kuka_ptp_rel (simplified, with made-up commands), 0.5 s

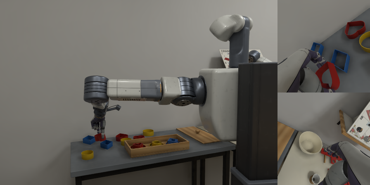R joints 76 55 -44 109 -115 99 -139, 556 -285 1141, 0 0 -100, 100 0 0, 96, tips 15 -12 123, 21 106 124, 4 106 125, -13 107 122, -28 104 102. L joints 56 98 -76 97 74 -36 29, 454 609 903, 0 1 -100, -95 -32 0, 59, tips 15 -5 124, 23 -79 125, 6 -79 125, -9 -41 58, -21 -40 53. Torso joints 687. Base. Camera -766 446 1281, 99 -5 -11, -6 -100 -3

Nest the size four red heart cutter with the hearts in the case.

L: PTP_REL {A1 6.80, A2 -1.65, A3 -5.11, A4 -2.84, A5 39.69, A6 -7.06, A7 -66.35}
L: GRIP(44.0)
L: SET_ring({ring_x -0.5, ring_y -0.8, ring_z -0.9})
L: SET_little({little_x -0.3, little_y -0.9, little_z -1.0})
